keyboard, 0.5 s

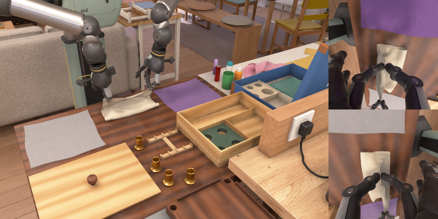R -231 619 1031, 7 97 23, -51 -17 85, 0, tips 0 -15 145, 23 80 144, 0 1 146, -23 81 144. L -61 617 1130, -24 97 5, 50 17 -85, 0, tips 0 13 144, 23 -81 143, 0 -4 147, -23 -80 144. Base. Camera 1505, 0 55 84, 100 0 0

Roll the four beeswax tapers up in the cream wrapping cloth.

R> d12 f12 s20 i3 j2 L> d12 f13 s20 i3 j2
